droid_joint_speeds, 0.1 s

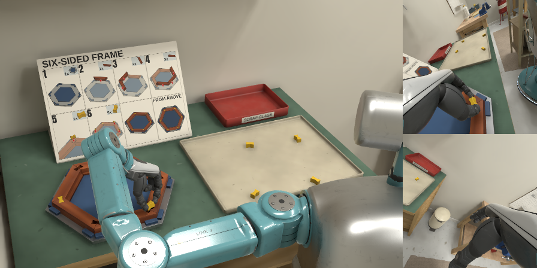R joints 166 68 -80 110 109 -115 47, 371 -333 300, 0 0 -100, 100 0 0, 96, tips 15 -12 123, 21 106 124, 4 106 125. L joints 110 118 -73 102 125 -95 -44, 290 523 58, -17 -11 -98, -78 62 7, 10, tips 15 -29 124, 15 -63 125, 7 -44 63. Torso joints 144. Base. Camera -648 448 891, 83 -4 -56, -3 -100 3

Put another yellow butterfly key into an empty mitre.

[0.00, 0.00, 0.00, 0.00, 0.00, 0.00, 0.00, 0.00, 0.000, 0.000, 0.000, 0.000, 0.000, 0.000, 0.000, 0.000, 0.000, 0.03, 0.13, 0.00, 0.30, -0.20, 0.20, -0.01, 1.00, 0.000, 0.000, 0.000, 0.000, 0.000, 0.000, 0.000, 0.000, 0.000, 0.000, 0.000, 0.000, 0.00]
